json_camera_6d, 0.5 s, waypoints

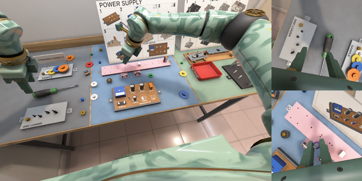R -51 -157 549, -32 37 87, 43 -76 48, 15. L -405 -22 402, -34 60 72, -35 -80 49, 46. Base. Head -12 58. Camera 464, 0 -53 -85
{"right": {"position": [-0.051, -0.157, 0.549], "rotation": [-0.843, -0.530, -0.089, 0.428, -0.763, 0.484], "gripper": 0.015}, "left": {"position": [-0.405, -0.022, 0.402], "rotation": [-0.872, 0.084, -0.482, -0.350, -0.795, 0.495], "gripper": 0.046}, "base": [0.000, 0.000, 0.000], "head": [-0.214, 1.008]}

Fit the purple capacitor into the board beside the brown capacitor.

{"right": {"position": [-0.015, -0.097, 0.502], "rotation": [-0.511, -0.852, 0.117, 0.836, -0.461, 0.297], "gripper": 0.000}, "left": {"position": [-0.405, -0.022, 0.402], "rotation": [-0.872, 0.084, -0.482, -0.350, -0.796, 0.494], "gripper": 0.046}, "base": [0.000, 0.000, 0.000], "head": [-0.213, 1.007]}
